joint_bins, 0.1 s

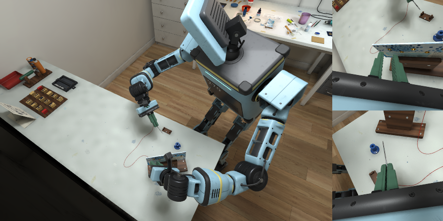R joints 71 40 -42 110 -92 77 -37, 477 -102 915, 2 71 -71, 100 -3 0, 1. L joints 85 26 -41 73 -84 82 -97, 609 96 951, -1 -79 -61, -77 39 -50, 19. Torso joints 402. Base. Camera 731 407 1741, -34 -52 -78, -81 59 -4

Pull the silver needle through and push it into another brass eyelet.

132 123 126 128 117 125 145 0 127 128 128 128 128 127 128 44 128 128 128 128
